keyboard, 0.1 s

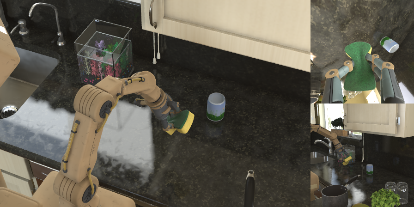R 39 1155 1069, 39 89 22, 27 -34 90, 15, tips 0 -18 120, 10 11 122, -10 12 122. Camera 2223, -1 71 70, 100 2 0

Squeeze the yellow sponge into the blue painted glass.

> d12 w9 k1 q3 l3 x15
